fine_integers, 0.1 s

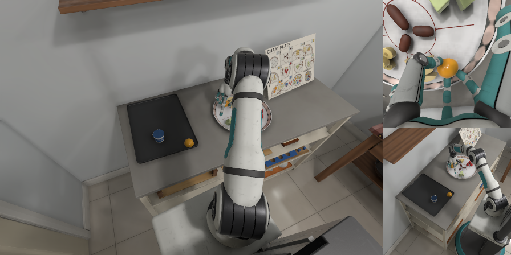R 621 -359 890, 0 0 -100, 89 45 0, 39, tips 0 -27 146, 111 -36 130, 16 23 146, -16 22 146, -112 -37 129. Base. Camera 11 152 1640, 55 -26 -79, -43 -90 0
62053,-35861,89009,-16396,-26767,-15,3870,0,-2708,14631,11051,-3587,12999,1637,2313,14626,-1559,2159,14619,-11153,-3654,12940,0,0,0

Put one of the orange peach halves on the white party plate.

62059,-35910,86695,-16428,-26807,46,2403,0,-1628,14181,11150,-3622,12901,1088,1520,14282,-1102,1454,14306,-11182,-3655,12917,3,-8,-1
